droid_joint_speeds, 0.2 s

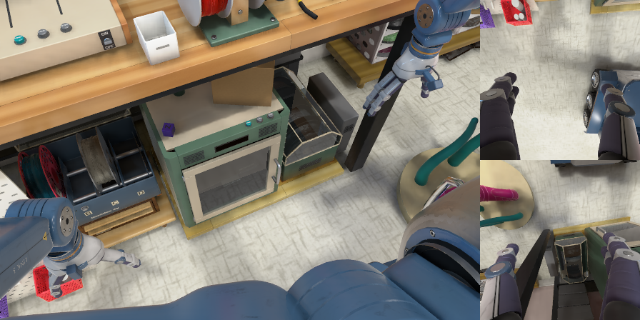R joints 121 0 94 0 -25 -90, 546 -225 585, 0 0 -100, 0 100 0, 126, tips 0 -75 146, 12 74 147, -12 74 147. L joints 137 79 101 91 45 -75, 376 514 526, -1 0 -100, 0 -100 0, 126, tips 0 75 145, 12 -74 147, -12 -74 147. Torso joints 500. Camera 83 313 1248, 53 -17 -83, -31 -95 -1

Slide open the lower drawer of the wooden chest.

[0.01, -0.01, -0.02, 0.01, -0.02, 0.00, 0.00, 0.000, 0.000, 0.000, 0.000, 0.000, 0.000, 0.000, 0.000, 0.000, 0.04, 0.03, 0.01, -0.02, 0.04, 0.00, 0.00, 0.000, 0.000, 0.000, 0.000, 0.000, 0.000, 0.000, 0.000, 0.000, -0.083]
